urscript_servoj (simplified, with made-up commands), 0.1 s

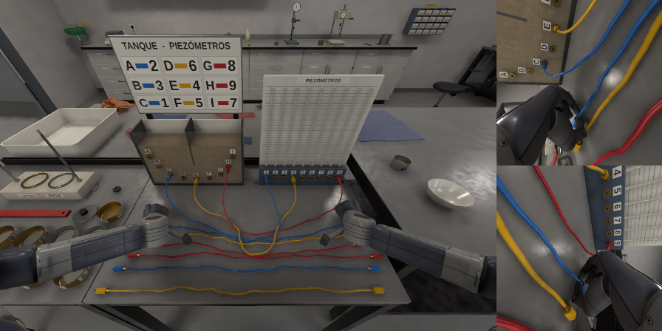R joints 66 73 -119 97 8 -59 47, 512 -381 1, 12 -61 -79, 98 18 0, 0, tips 17 36 106, 19 56 107, 6 43 74, -10 40 66, -21 39 60. L joints 59 72 -120 100 10 -73 56, 494 350 1, 4 61 -79, -100 5 -1, 0, tips 17 -36 106, 19 -56 108, 7 -44 74, -10 -40 66, -22 -39 60. Torso joints 554. Base. Head 0 41. Camera 116 0 623, 75 0 -66, 0 -100 0
right: servoj([1.1550, 1.2692, -2.0840, 1.6968, 0.1483, -1.0290, 0.8160])
right: rq_move(255)
right: set_thumb([0.017, 0.036, 0.106])
right: set_index([0.019, 0.056, 0.107])
right: set_middle([0.006, 0.043, 0.074])
right: set_ring([-0.010, 0.040, 0.066])
right: set_little([-0.021, 0.039, 0.060])
left: servoj([1.0350, 1.2596, -2.1022, 1.7449, 0.1745, -1.2661, 0.9856])
left: rq_move(255)
left: set_thumb([0.017, -0.036, 0.106])
left: set_index([0.019, -0.056, 0.108])
left: set_middle([0.007, -0.044, 0.074])
left: set_ring([-0.010, -0.040, 0.066])
left: set_little([-0.022, -0.039, 0.060])
set_torso([0.554])
set_base([0.000, 0.000, 0.0000])
set_head([0.0000, 0.7201])

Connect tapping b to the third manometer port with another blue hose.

right: servoj([1.1551, 1.2675, -2.0887, 1.6947, 0.1491, -1.0285, 0.8153])
right: set_thumb([0.020, 0.051, 0.097])
right: set_index([0.022, 0.042, 0.098])
right: set_middle([0.006, 0.043, 0.072])
right: set_ring([-0.010, 0.040, 0.064])
right: set_little([-0.021, 0.039, 0.058])
left: servoj([1.0351, 1.2577, -2.1070, 1.7425, 0.1760, -1.2649, 0.9853])
left: set_thumb([0.020, -0.052, 0.097])
left: set_index([0.022, -0.041, 0.098])
left: set_middle([0.007, -0.044, 0.071])
left: set_ring([-0.010, -0.040, 0.063])
left: set_little([-0.021, -0.040, 0.058])
set_base([0.000, 0.000, -0.0001])
set_head([-0.0029, 0.7192])
